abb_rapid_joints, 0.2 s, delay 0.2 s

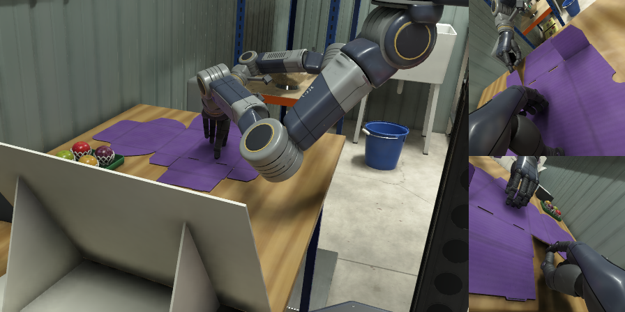R joints 36 57 -53 31 102 -78 -97, 604 -239 779, 11 33 -94, 29 89 35, 0, tips 33 78 95, 29 109 122, 5 40 64, -10 37 59, -22 37 54. L joints 31 47 -74 84 63 -65 -36, 487 15 797, 5 1 -100, -26 96 0, 72, tips 15 -4 124, 21 -92 125, 4 -91 125, -12 -92 122, -27 -91 109. Torso joints 538. Base. Camera 30 1141 1280, 32 -87 -38, -93 -37 6
T_ROB_R: MoveAbsJ [36.0,56.9,-53.2,30.6,102.1,-77.6,-97.0], vmax, fine, tool0;
T_ROB_R: g_MoveTo 0.0;
T_ROB_R: Set_thumb [33.2,78.2,94.7];
T_ROB_R: Set_index [28.5,109.4,121.6];
T_ROB_R: Set_middle [5.5,39.9,64.0];
T_ROB_R: Set_ring [-10.0,37.2,58.7];
T_ROB_R: Set_little [-21.9,37.5,54.5];
T_ROB_L: MoveAbsJ [31.4,47.0,-73.7,84.1,63.4,-64.7,-35.6], vmax, fine, tool0;
T_ROB_L: g_MoveTo 72.5;
T_ROB_L: Set_thumb [15.0,-4.3,124.2];
T_ROB_L: Set_index [20.6,-92.1,125.4];
T_ROB_L: Set_middle [4.2,-91.5,125.1];
T_ROB_L: Set_ring [-12.4,-92.0,121.6];
T_ROB_L: Set_little [-26.9,-90.5,108.6];
Set_torso [538.2];
Set_base [0.0,0.0,0.0];

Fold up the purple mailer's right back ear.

T_ROB_R: MoveAbsJ [38.2,56.7,-58.0,43.6,101.1,-73.8,-85.5], vmax, fine, tool0;
T_ROB_R: Set_thumb [33.2,78.2,94.6];
T_ROB_R: Set_index [28.7,109.8,121.5];
T_ROB_R: Set_middle [5.4,39.9,63.9];
T_ROB_R: Set_ring [-10.4,37.4,58.4];
T_ROB_R: Set_little [-21.9,37.7,54.5];
T_ROB_L: MoveAbsJ [31.8,46.0,-74.3,82.9,63.2,-63.9,-37.1], vmax, fine, tool0;
T_ROB_L: g_MoveTo 73.4;
T_ROB_L: Set_thumb [15.0,-3.5,124.5];
T_ROB_L: Set_index [20.7,-91.1,125.6];
T_ROB_L: Set_middle [4.1,-91.3,125.8];
T_ROB_L: Set_ring [-12.4,-91.6,121.6];
T_ROB_L: Set_little [-27.5,-92.9,107.6];
Set_torso [537.2];
Set_base [0.0,-0.1,0.0];
